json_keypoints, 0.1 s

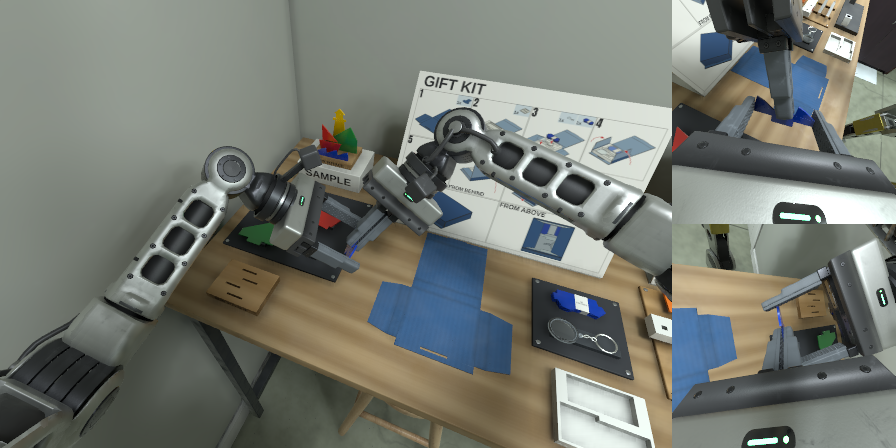R 456 -30 131, -25 65 -72, 27 76 59, 2. L 457 -23 126, -6 -81 -58, -99 10 -4, 78. Base. Head 0 46. Camera 120 0 516, 69 0 -72, 1 -100 0
{"right": {"points": [485.9, -107.7, 217.6, 453.5, -38.7, 124.3, 459.4, -21.7, 137.5]}, "left": {"points": [464.3, 74.7, 195.9, 407.8, -17.4, 124.1, 505.4, -27.7, 127.7]}, "base": [0.0, 0.0, 0.000], "head": [0.005, 0.806]}

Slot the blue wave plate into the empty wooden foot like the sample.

{"right": {"points": [485.8, -107.8, 217.8, 453.6, -38.1, 125.0, 459.1, -22.5, 137.1]}, "left": {"points": [464.3, 74.7, 196.0, 394.1, -16.0, 123.7, 519.6, -29.1, 128.4]}, "base": [-0.2, 0.0, 0.000], "head": [0.006, 0.804]}
